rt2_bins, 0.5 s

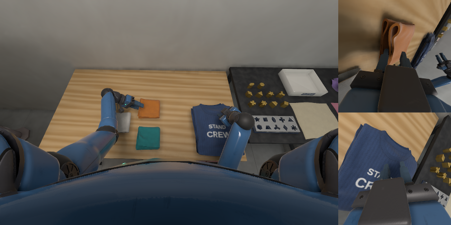R 436 -310 966, 58 0 -82, 58 -70 41, 30. L 548 204 848, 0 -74 -67, 2 -67 74, 34. Base. Head 0 63. Camera 94 0 1647, 46 0 -89, 0 -100 0

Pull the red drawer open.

0 128 128 128 128 128 128 173 128 147 145 128 128 128 163 128 128 128 128 128
